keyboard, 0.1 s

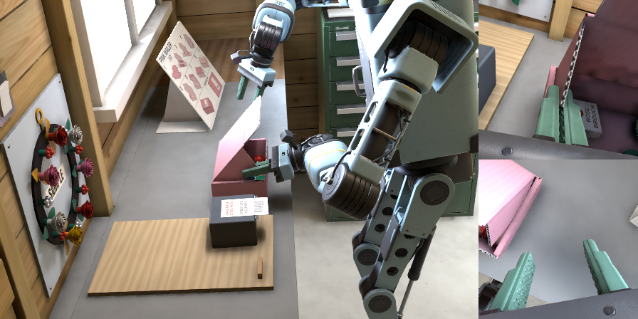R -37 749 1719, -36 93 0, -62 -24 75, 54. L -45 824 1421, -97 25 5, 5 -2 100, 2. Base. Camera 920, -4 48 87, 100 8 0

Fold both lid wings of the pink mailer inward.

R> a4 r15 s10 i2 q7 l4 z22 L> x2
